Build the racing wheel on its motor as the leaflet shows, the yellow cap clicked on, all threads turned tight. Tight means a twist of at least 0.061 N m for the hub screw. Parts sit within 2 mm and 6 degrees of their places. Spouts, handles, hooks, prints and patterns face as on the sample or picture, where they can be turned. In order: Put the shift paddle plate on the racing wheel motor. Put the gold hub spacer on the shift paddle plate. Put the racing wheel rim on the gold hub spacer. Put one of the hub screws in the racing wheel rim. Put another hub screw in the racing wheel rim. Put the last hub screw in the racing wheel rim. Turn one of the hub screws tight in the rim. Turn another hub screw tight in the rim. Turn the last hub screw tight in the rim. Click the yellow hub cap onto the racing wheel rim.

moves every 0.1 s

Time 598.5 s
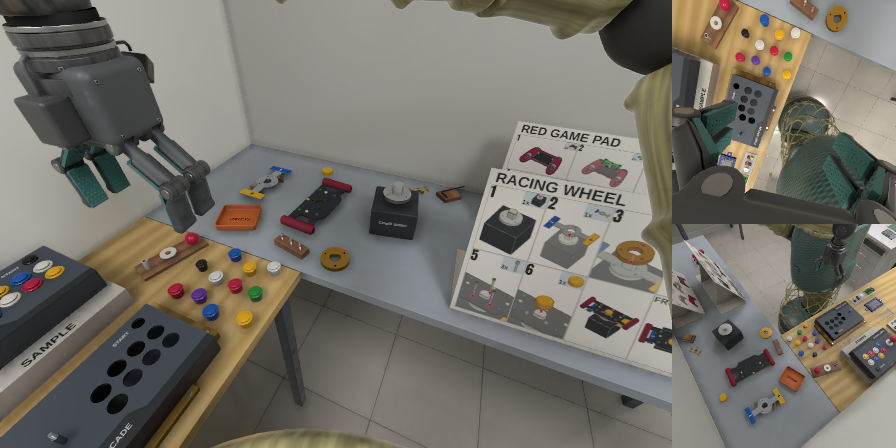C542 R449554316500600500594500466112e568506320

hold
B501500504
B502500515
B504500529
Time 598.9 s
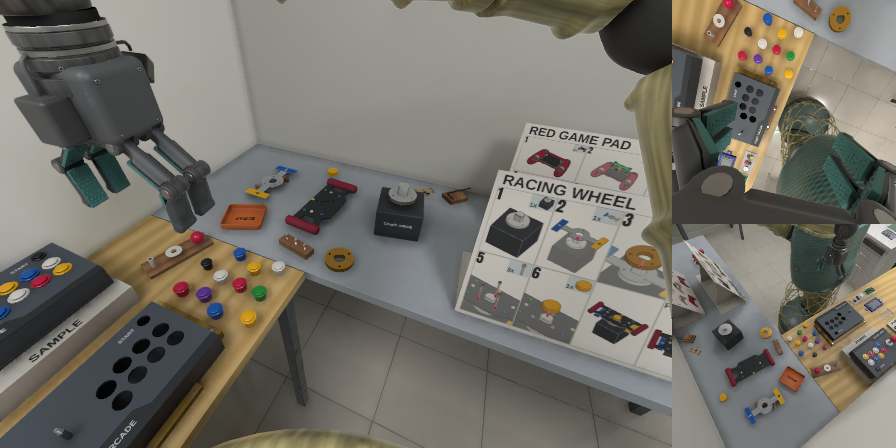C542 R449554316500600500594500466112e569506319

R498500500 B505500543
B507500555
B508501563
B509501569
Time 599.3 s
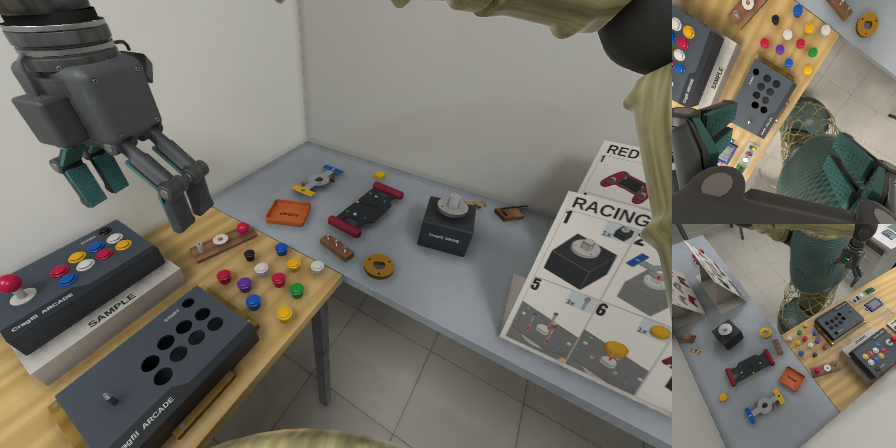C542 R448554316500600500594500466112e571506317

B510501571
R499500499 B510501571
B509501567
B508501560
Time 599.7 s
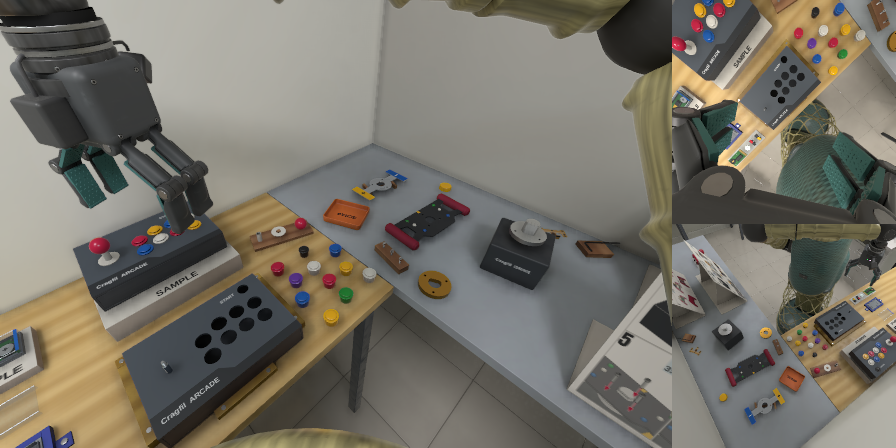C542 R448554316500600500594500466112e570506317

B507500551
R501500500 B505500538
B503500526
R501500500 B501500511
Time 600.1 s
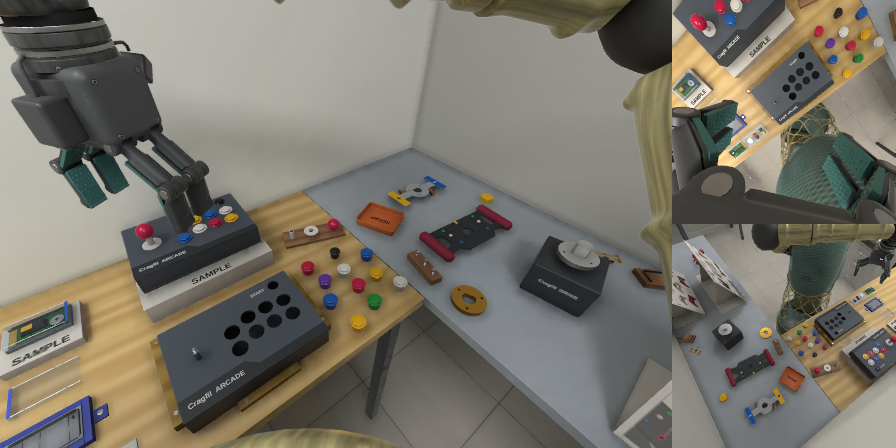C542 R448554316500600500594500466112e569506319

hold
hold
hold
R500500500
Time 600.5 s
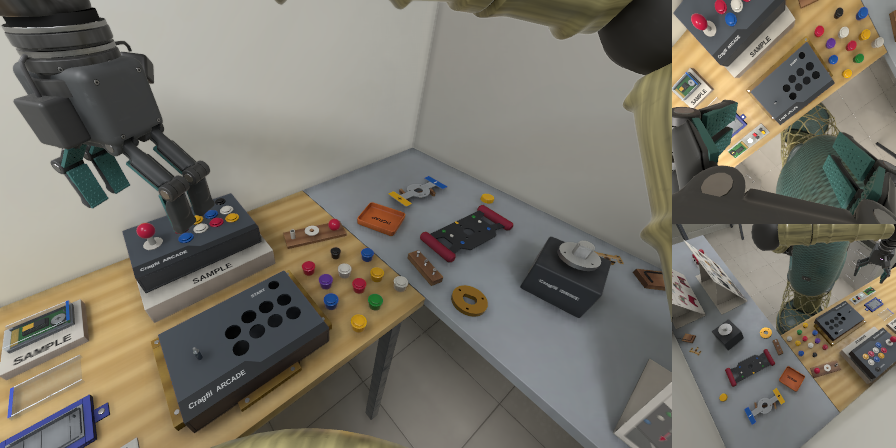C542 R448554316500600500594500466112e568506320

hold
hold
hold
R503501503500502500500
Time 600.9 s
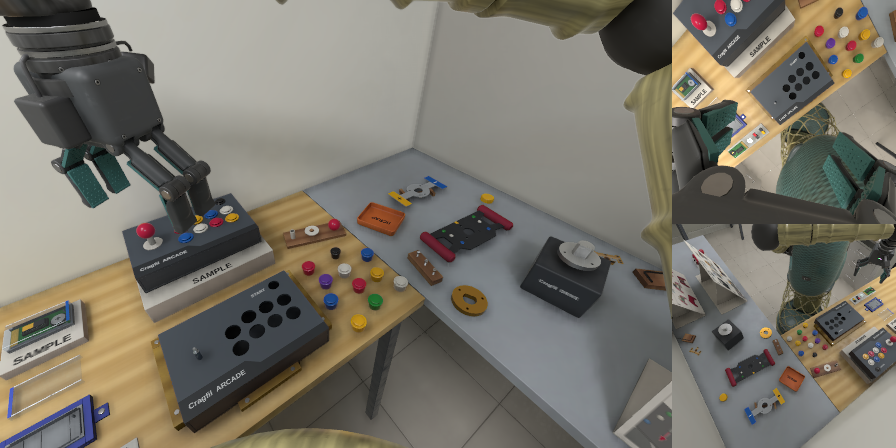C542 R449554316500600500594500465112e569506320

R507501506500505500500
R513503512500510500500
R519505517500514500500
R527506524500519500500
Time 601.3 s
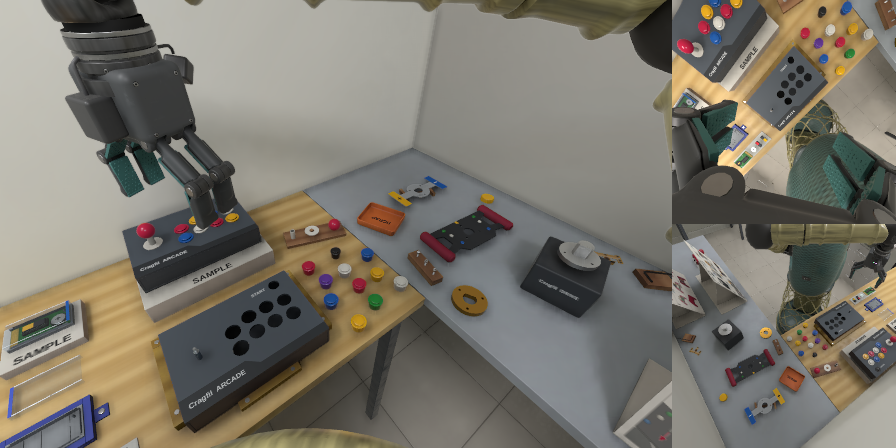C542 R456556322500600500586500449112e574506319

R533507530500523500480
R538508534500527500500
R541509537500529500500
R542510538501530500500
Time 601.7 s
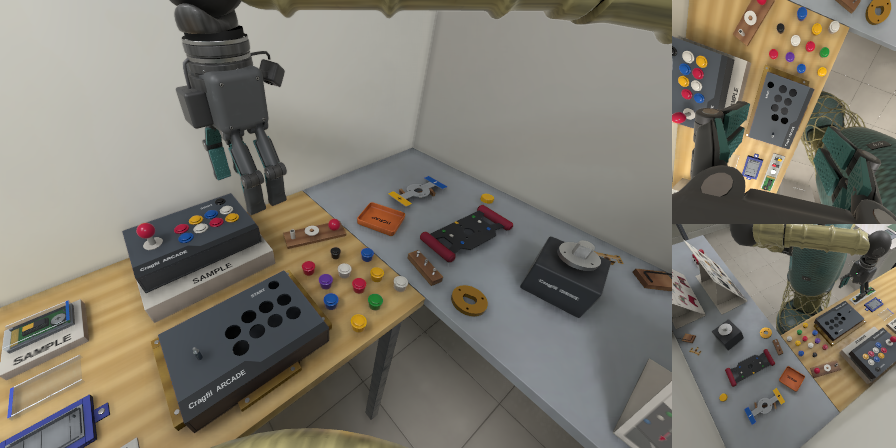C542 R473560338499600499558500418092e589506315

R541510538501530500500
R540510538500530500500
R540511539500531499500
R539512540501530499500
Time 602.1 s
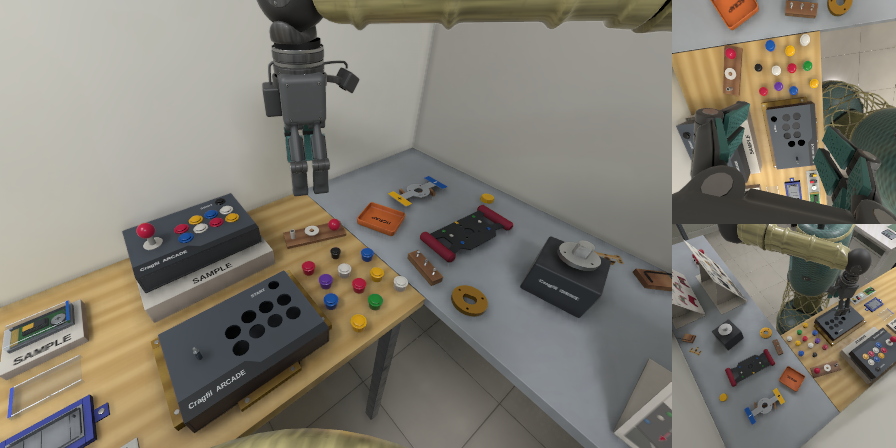C542 R491565355500600499514499401092e601507310

R538513539501530500500
R537514540501530500500
R536515540500530499500
R535516542500530499500
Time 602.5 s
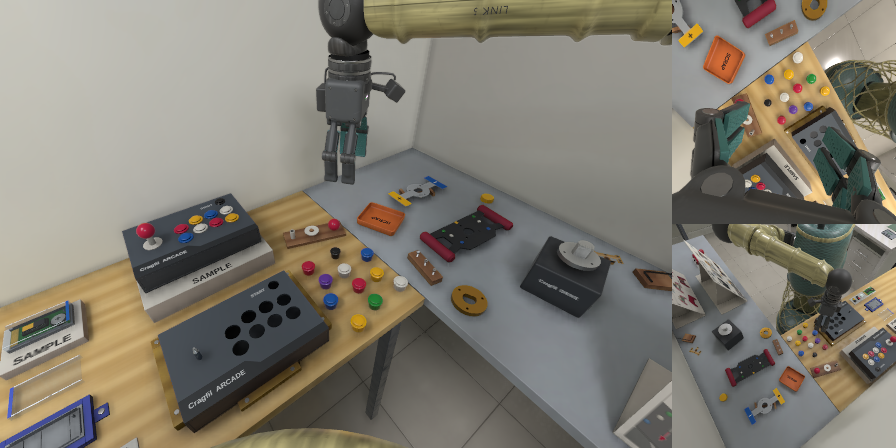C542 R507572373500600499468499405092e608508308

R534517541501530500500
R534518541501530500500
R533519542501530500500
R530520543501530499500
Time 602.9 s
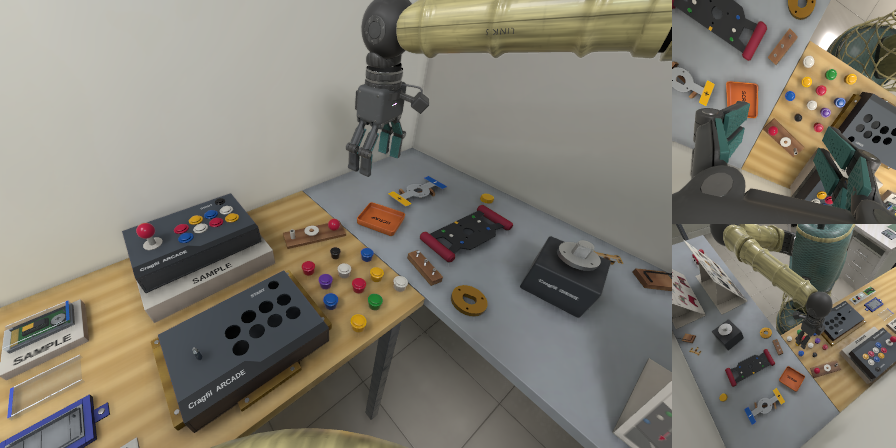C542 R523580392499600499429499430092e610511309

R529521542501529499500
R529522542501529500500
R530523543501530500500
R528524543500530499500
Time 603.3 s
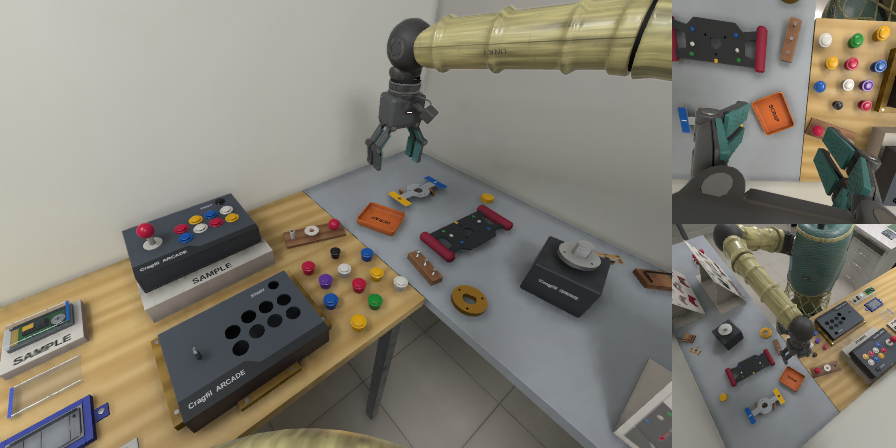C542 R536590410499600499405499469092e607516313

R527525544501530499500
R526526543501530500500
R527527542501530500500
R527529541501530499500
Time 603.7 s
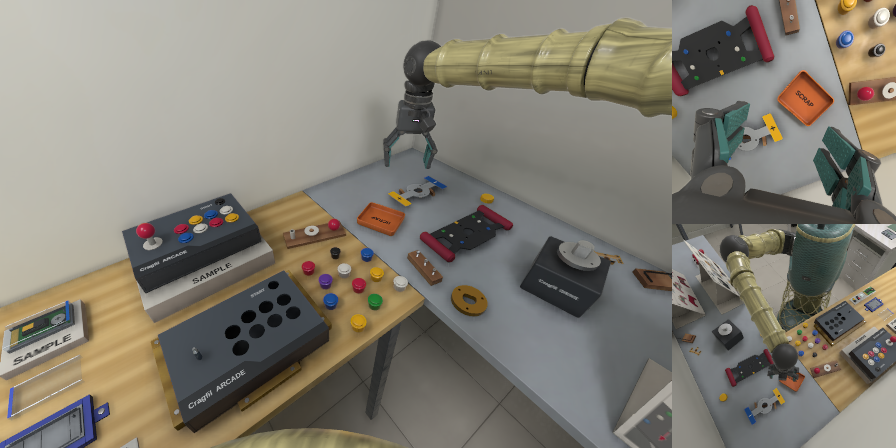C542 R549602429499600499401500515092e602525321

R525531541501529499500
R524534539501529500500
R524536537501529500500
R522537533501528499500
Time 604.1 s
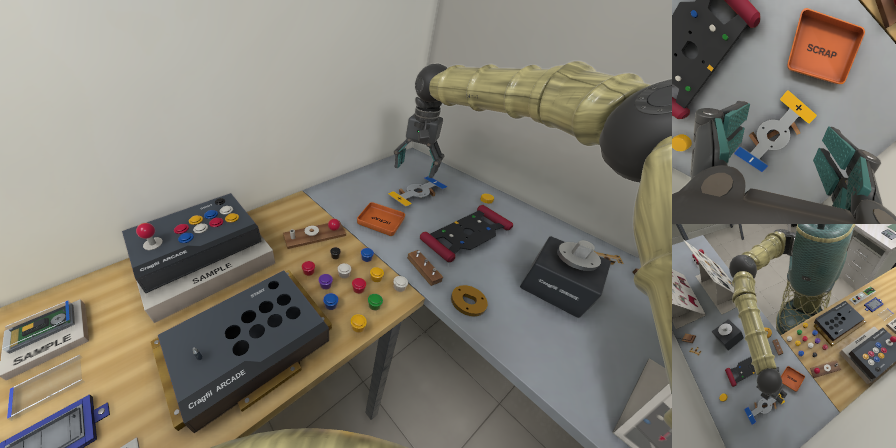C542 R561617446499600499418500557092e595539330

R517537527501525499500
R514534521501521499500
R511529516501517500500
R506521510501511500500
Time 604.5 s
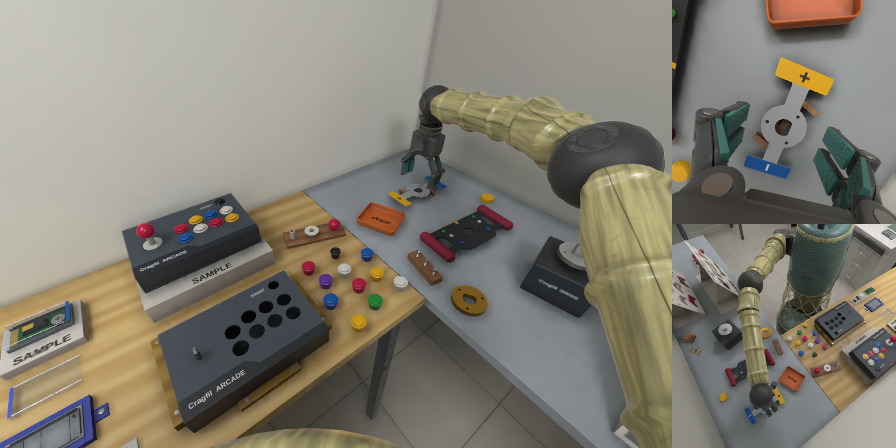C542 R568631454499600500439500579092e588554337

R502514506501506499500
R500507503500503499500
R499502501500501500500
hold
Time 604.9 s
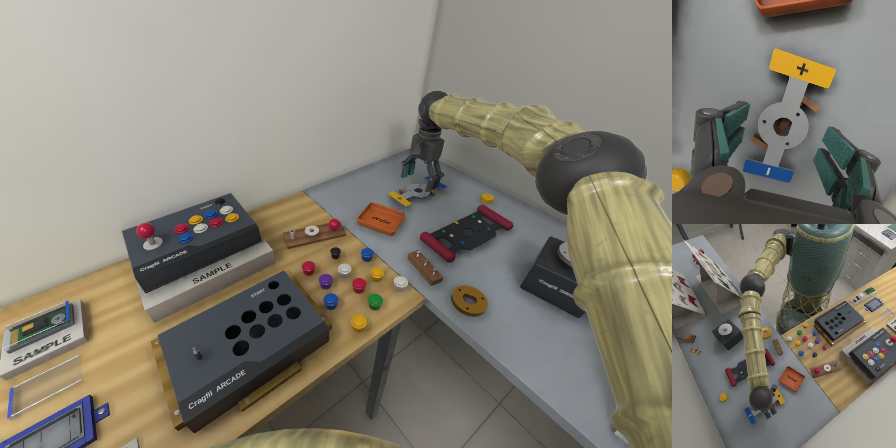C542 R568634456500600500442500582092e586557338

hold
hold
hold
hold
R501509501500501500500
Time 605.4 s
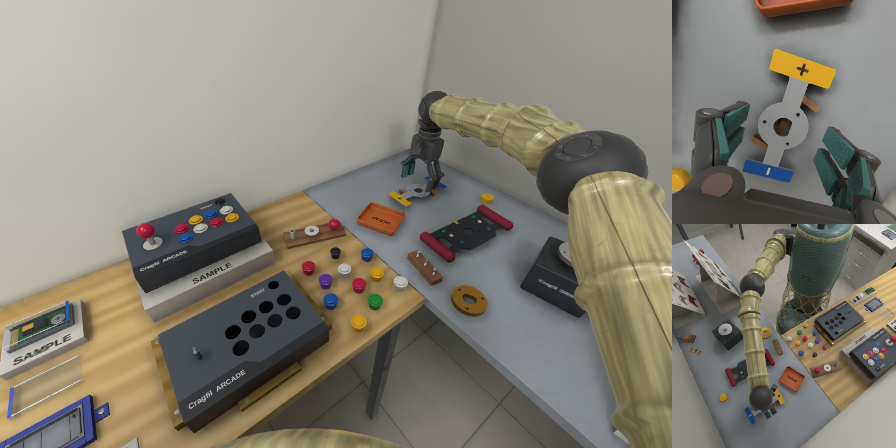C542 R568634456500600500442500582092e586557338

R503517503
R502519503
R501515502
R501508500
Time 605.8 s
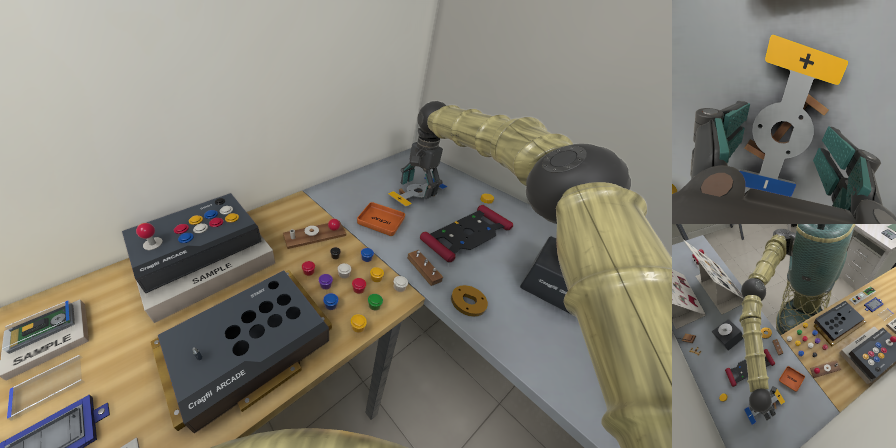C542 R569641457500600500443500582092e585562339

R500504500
R500501500
hold
R500499500500501499476
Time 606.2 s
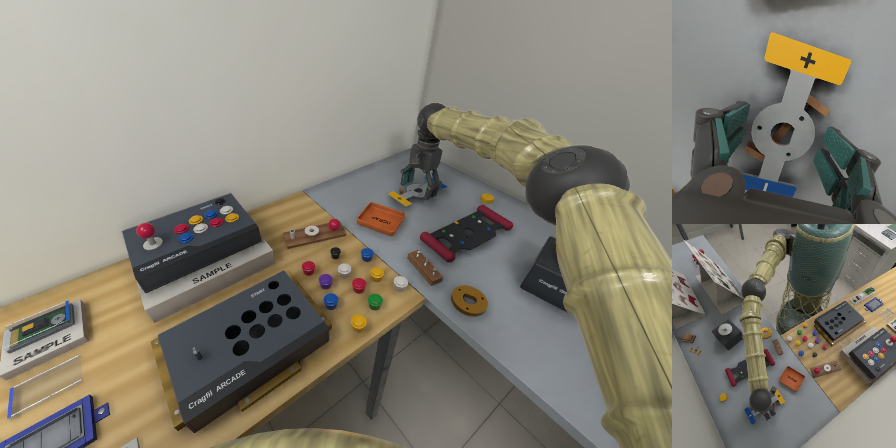C542 R569642457500600500443500582092e585563339

hold
R500500500500500500500
hold
hold
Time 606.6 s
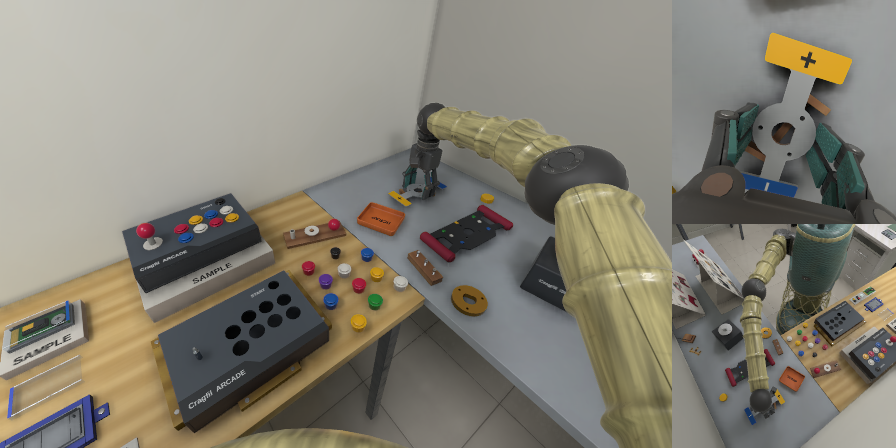C542 R569642457500600500443500582074e585563339

R500500499500500500491
hold
R500500500
hold
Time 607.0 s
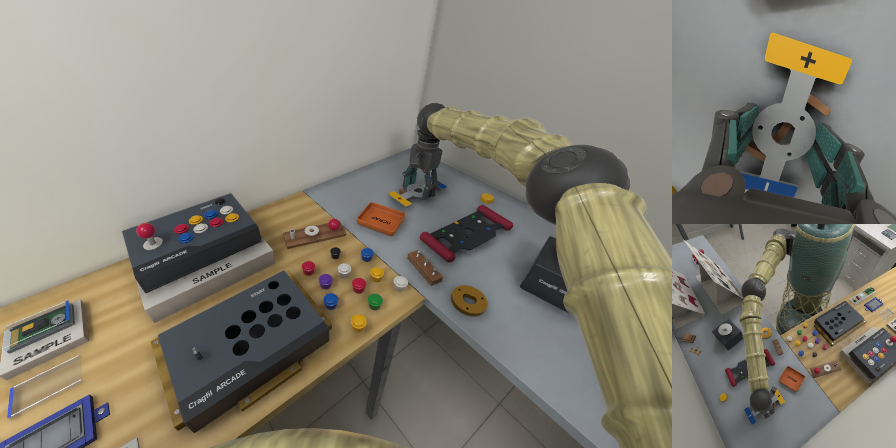C542 R569642457501600500444500583074e585563339

R499498500
R500487500500499500500
R501474499500497500500
R503467495500493500500
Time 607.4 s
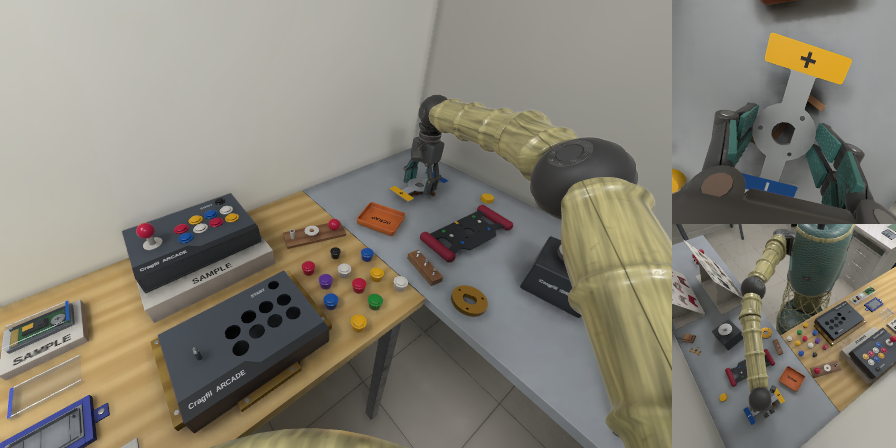C542 R569635456501600500441500580074e586560339

R505467490500490500500
R509470483500486501500
R514472477500482501500e531466481
R520473469500479500500
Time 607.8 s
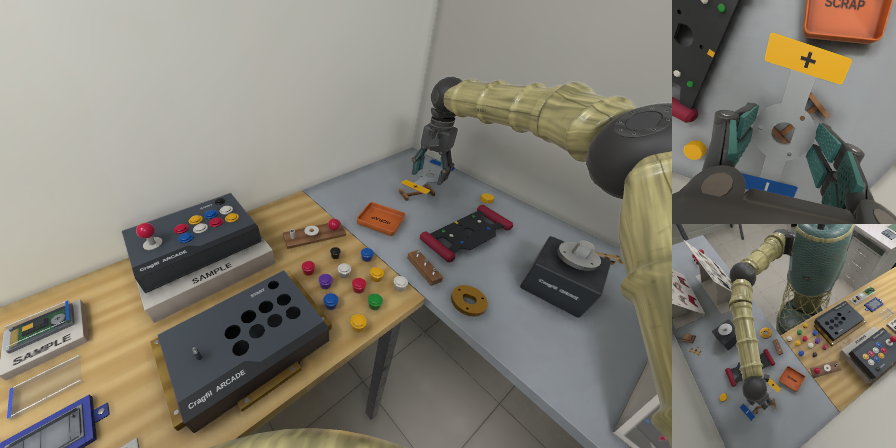C542 R574622448500600501423500564074e596547332

R524473463499476500500
R527472457499475500500
R529472454499475500500
R530473452499475501500
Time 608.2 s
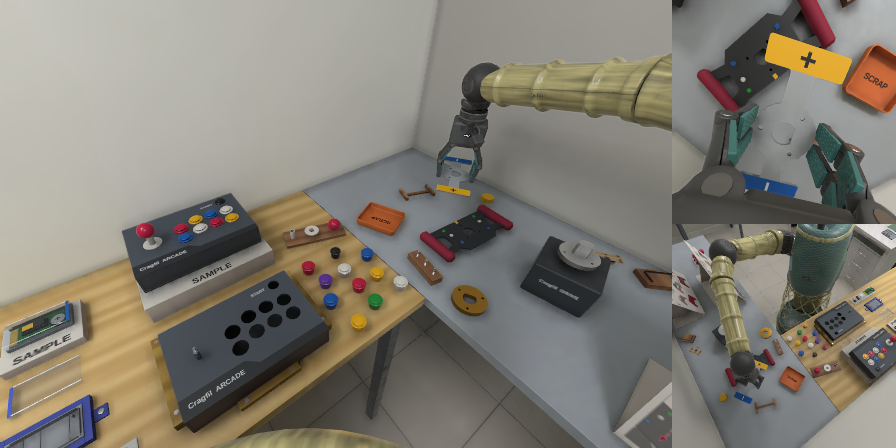C542 R586610429501600501405500531074e617532317

R531476451499476501500
R532481451499476500500
R532484450499475500500
R533486448499475500500
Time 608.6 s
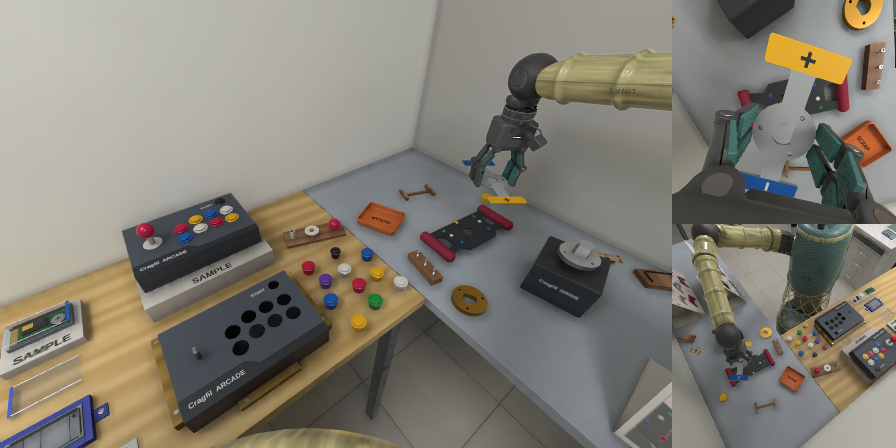C542 R601602407500600501400500494074e637525297

R533489448499476500500
R533494448499476500500
R533497449499475500500
R534499448499475500500
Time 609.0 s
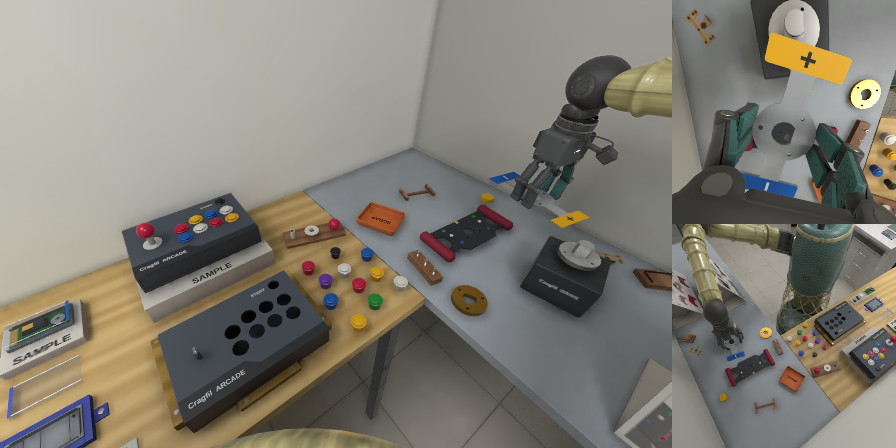C542 R615599385500600501410500457074e655525275

R533501449499477499500
R529504454499479499500
R525506460499482500500
R520508469498486500500
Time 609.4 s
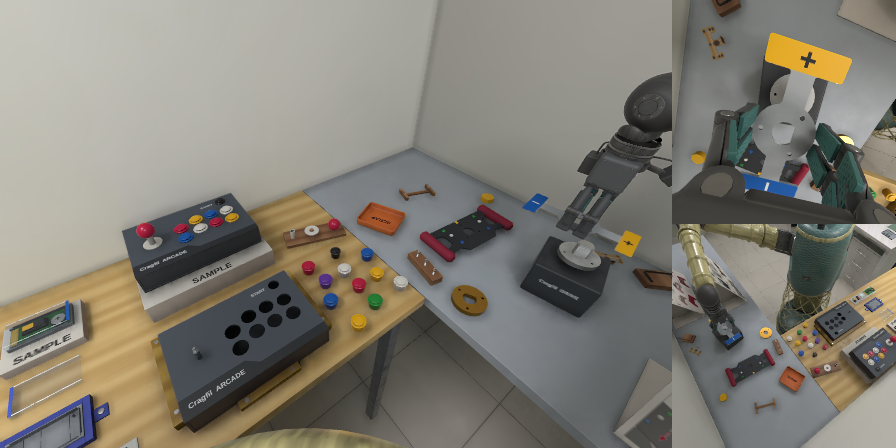C542 R627601366500600501426500432074e667530254

R515508477499489500500
R508508487499493500500
R504507494
R501506498500499499500
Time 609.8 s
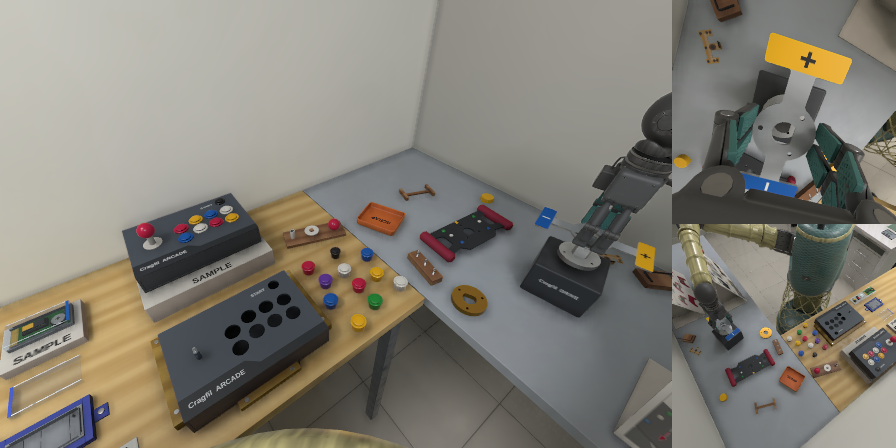C542 R631605360499600500432500426074e671534247

R500504499
R500502500500500500500
hold
hold
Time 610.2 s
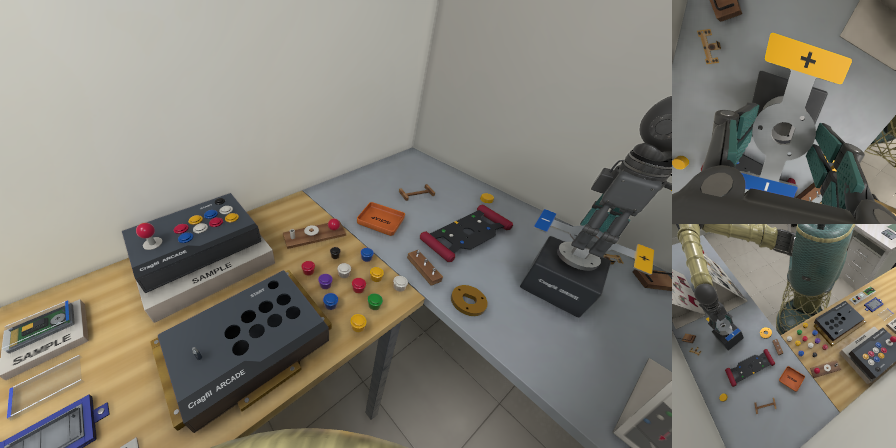C542 R631606360500600500433500426074e671534247

hold
hold
hold
R499499500
R498499500
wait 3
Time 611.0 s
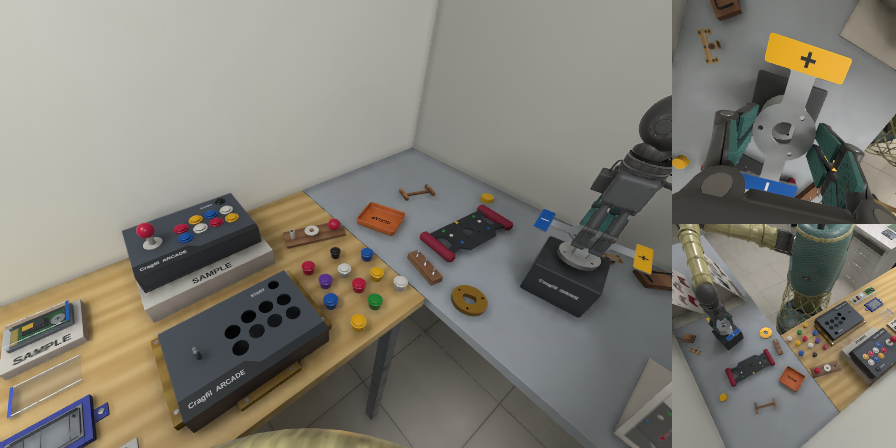C542 R631606360500600500433500426074e671534248

R500504500
R500508500
R500510500
R500509500
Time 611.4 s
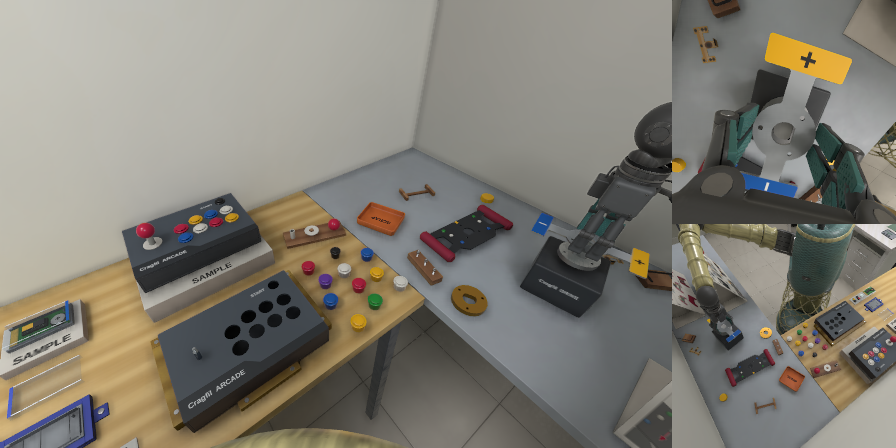C542 R631610360500600500433500426074e671535248

R499511500
R499513500
R498514500
R499512500
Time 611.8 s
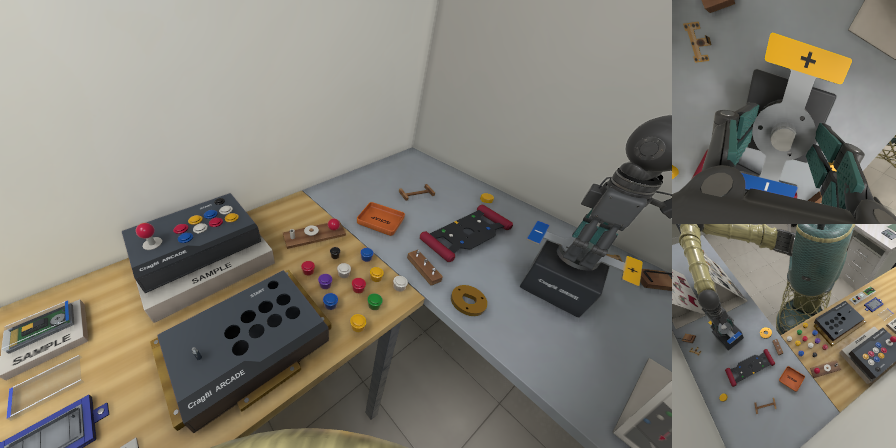C542 R631615360500600500433500426074e672537249

R499507500
R499503500
R498501500
hold
hold
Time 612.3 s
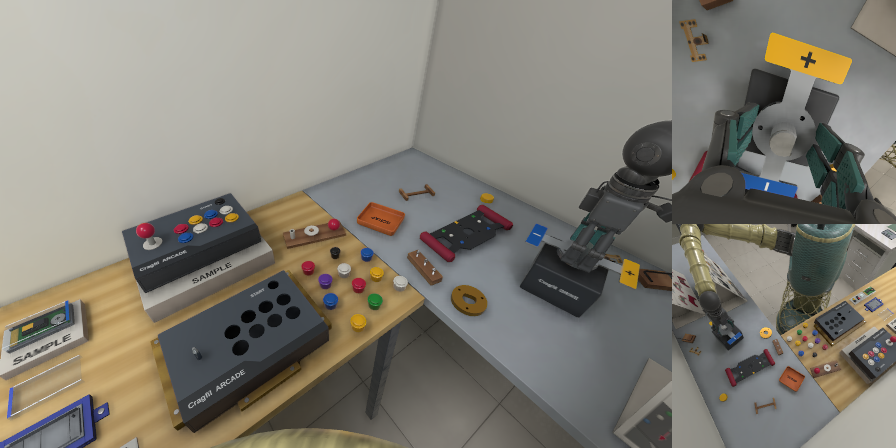C542 R631617360500600500433500426074e672538249

R498500501500500500516
hold
R499500500
hold
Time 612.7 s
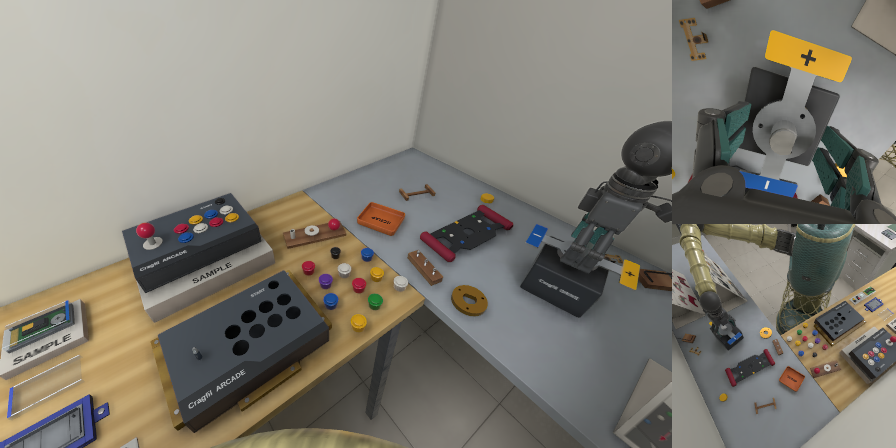C542 R631617360500600500433500426090e672537249

R499494499
R498483500
R494476499
R488477497500499500500
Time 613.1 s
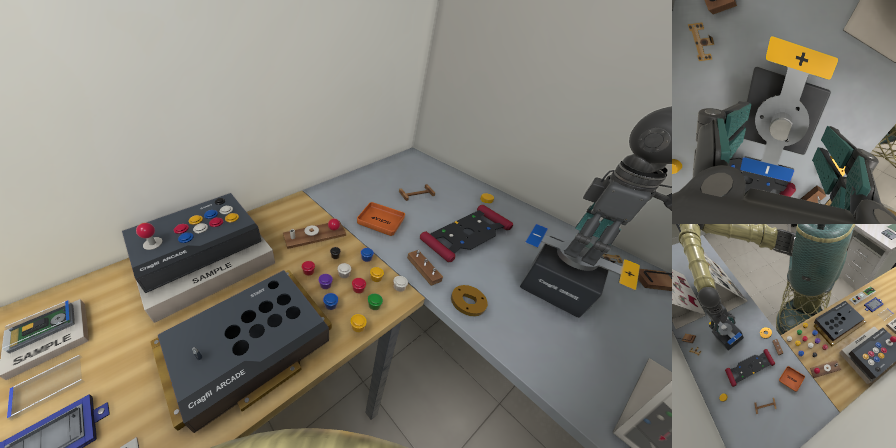C542 R629610360500600500433500426090e671535248

R481483495500497500500
R475488494500496500500
R467492493500496500504
R460495492499496500500
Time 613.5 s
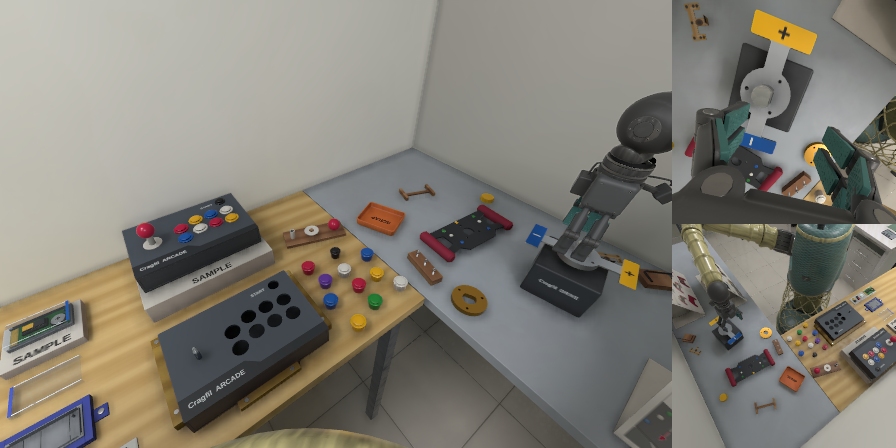C542 R617605357500600501437500422094e669531249

R457501491499495500500
R457507491500495500500e494496514
R457515491500495500500e494499517
R459522492500495501500
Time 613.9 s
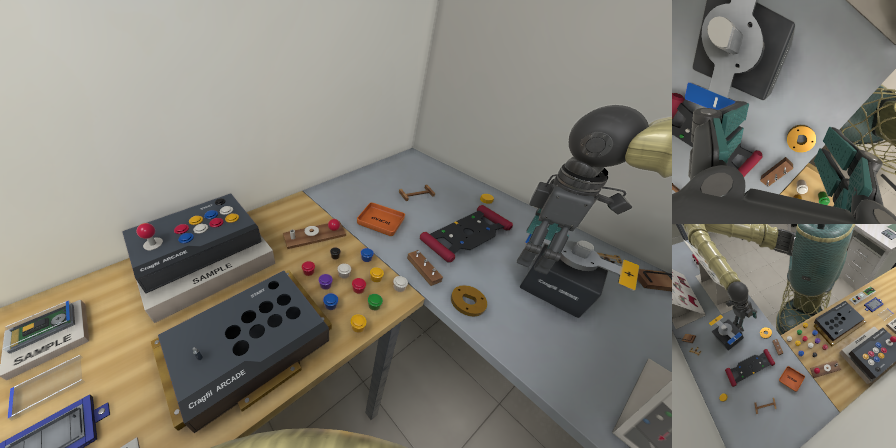C542 R598610353501600500443500418094e666529256

R461527493500495501500
R465531493500495500500
R469534494500495500500
R472533496500496501500
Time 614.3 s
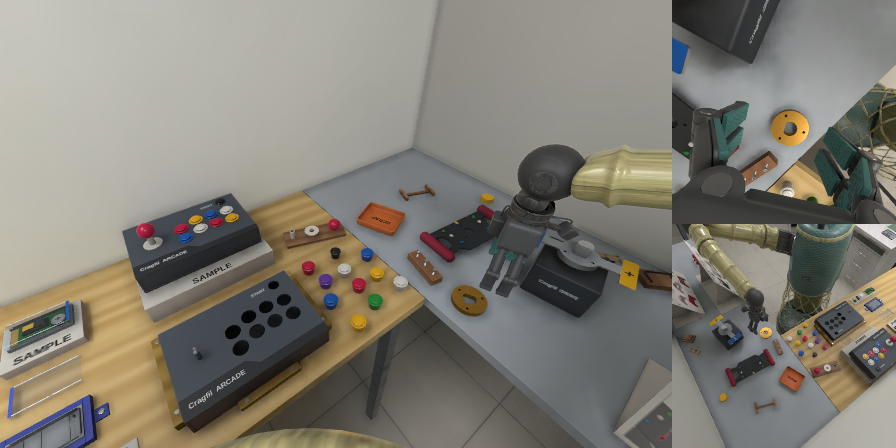C542 R583624350501600500450501414094e662530266

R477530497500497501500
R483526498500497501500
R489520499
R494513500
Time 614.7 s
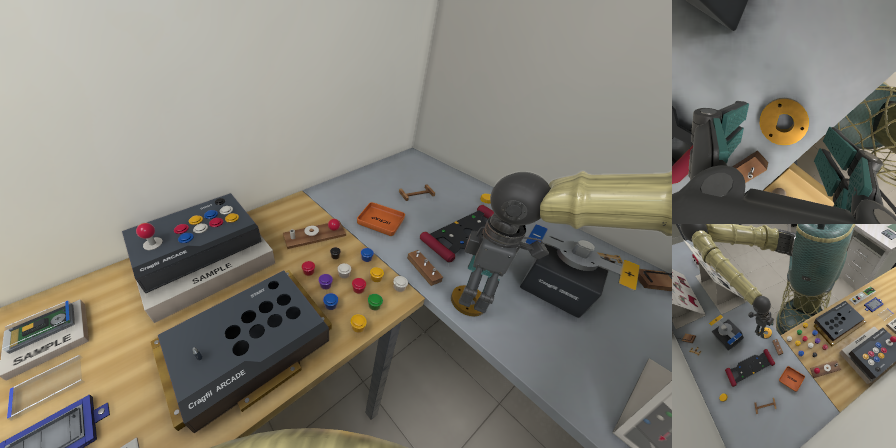C542 R576634350500600500453500412094e659533274

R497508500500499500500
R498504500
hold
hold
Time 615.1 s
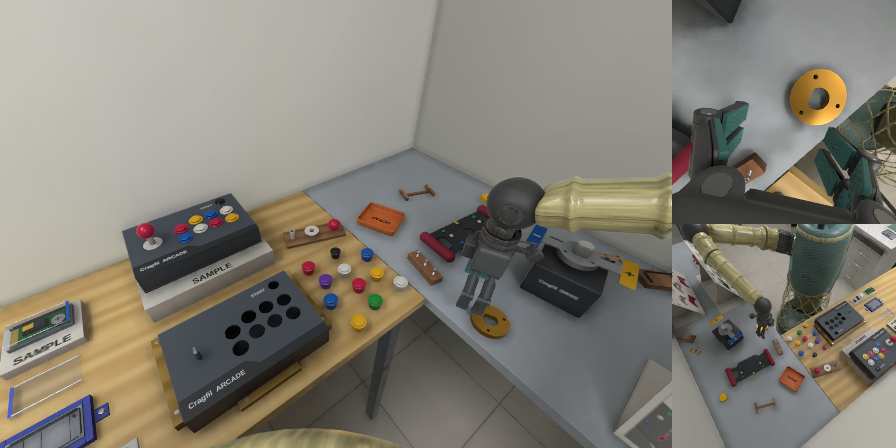C542 R576636350500600500453500412094e659534275

hold
hold
R504499492
R509500483
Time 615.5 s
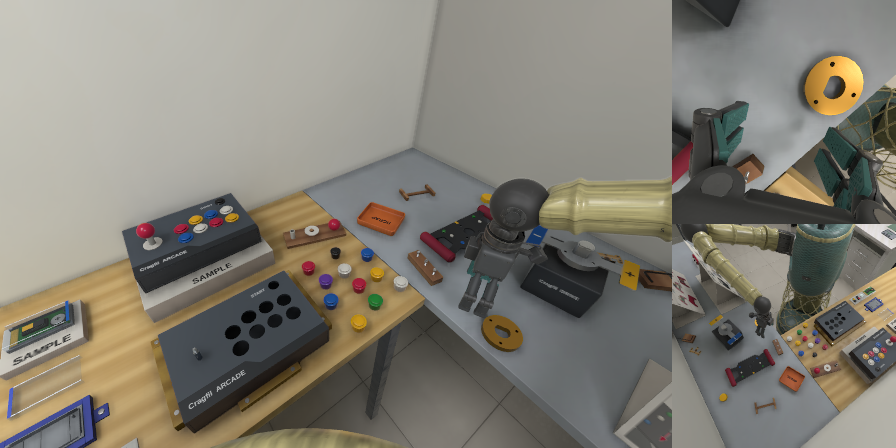C542 R577636347500600500453500412094e660534274

R511500479
R510500481e512505481
R507500487
R504500493
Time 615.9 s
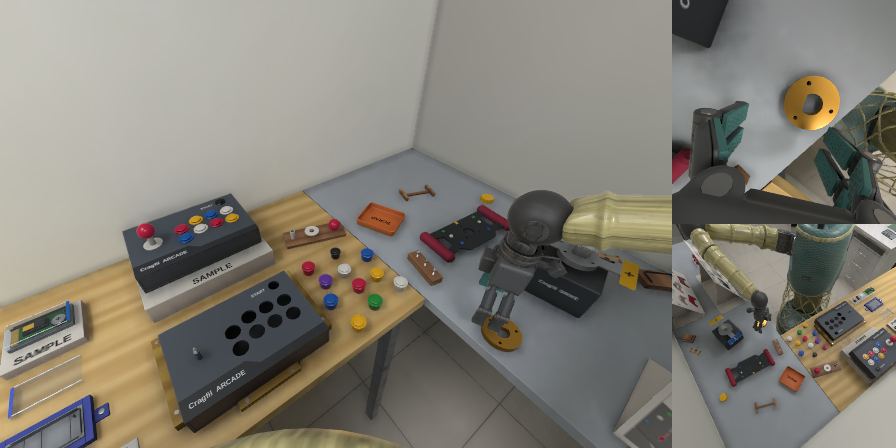C542 R581636340500600500453500412094e665535266

R501500496
hold
hold
hold
R504500492
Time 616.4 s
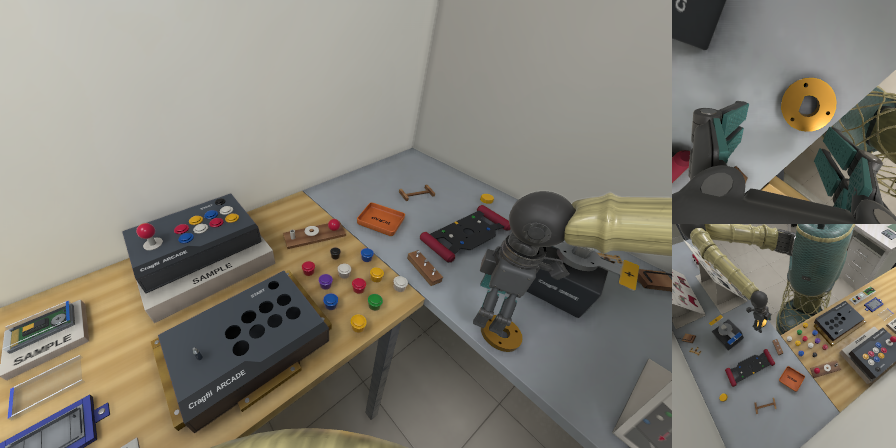C542 R581636340500600500453500412094e665535265

R508500483
R510499479
R509499481
R506500487
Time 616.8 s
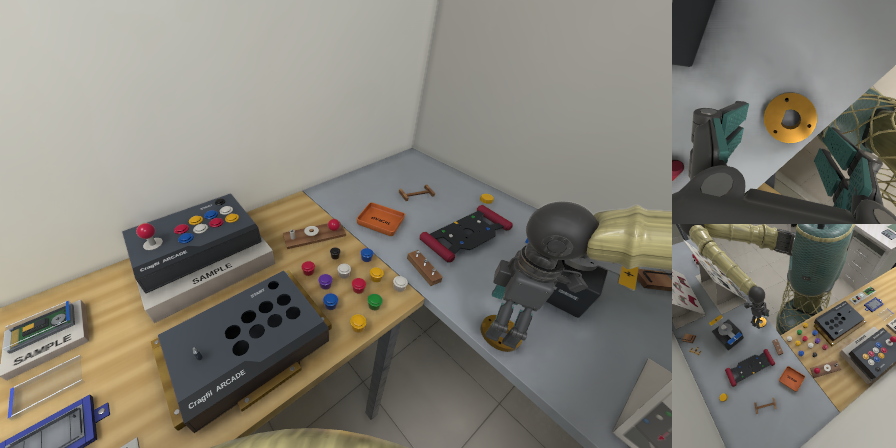C542 R585636332500600500453500412094e669537256

R503500493
R501500496
R500500498
hold
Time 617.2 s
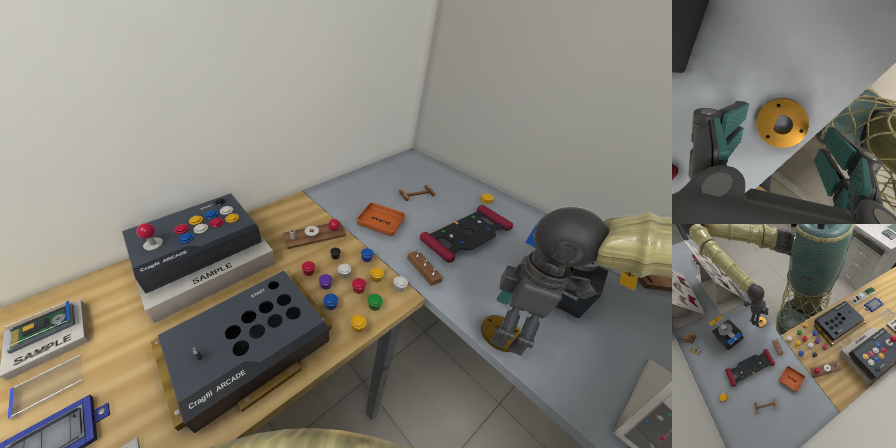C542 R586636329500600500453500412094e670537254

hold
R500508500
R501517500
R501518500
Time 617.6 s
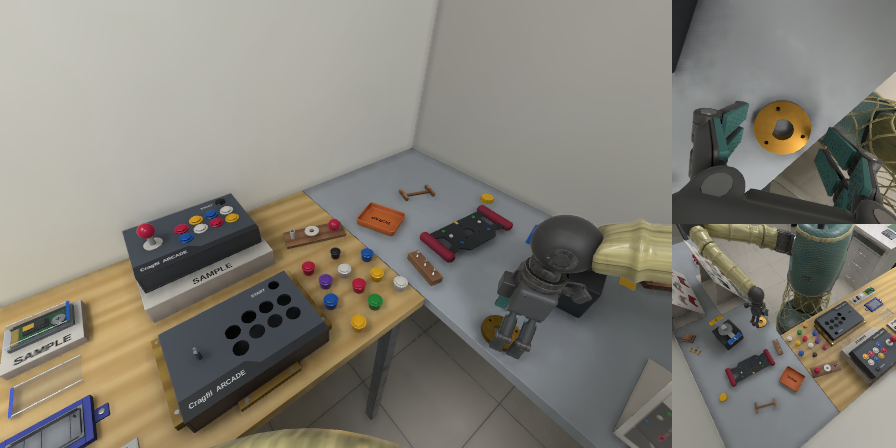C542 R586641329500600500453500412094e670538255

R500515500
R499509500
R499504500
hold
